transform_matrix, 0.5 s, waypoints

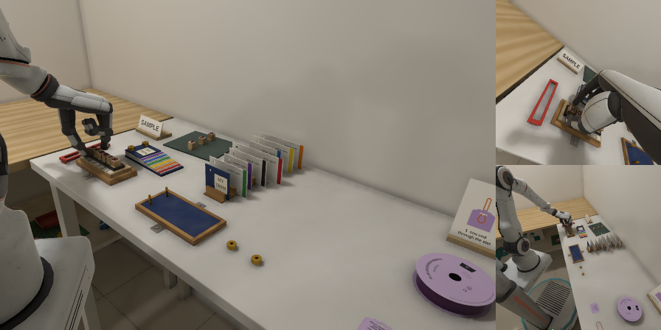R 586 -38 53, 5 -9 -99, 62 -78 10, 13, tips 30 40 178, 30 93 180, 8 57 91, -14 53 84, -30 53 77. Base. Camera -332 -272 444, 88 -17 -44, -17 -98 4
matrix: 0.781 0.623 0.048 0.586 0.625 -0.775 -0.093 -0.038 -0.021 0.103 -0.995 0.053; gripper: 0.013; thumb: 0.030 0.040 0.178; index: 0.030 0.093 0.180; middle: 0.008 0.057 0.091; ring: -0.014 0.053 0.084; little: -0.030 0.053 0.077
base: 0.000 0.000 0.000

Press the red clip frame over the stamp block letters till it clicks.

matrix: 0.781 0.623 0.051 0.586 0.625 -0.775 -0.095 -0.038 -0.019 0.106 -0.994 0.071; gripper: 0.011; thumb: 0.029 0.043 0.176; index: 0.030 0.094 0.180; ring: -0.014 0.053 0.083; little: -0.029 0.053 0.077
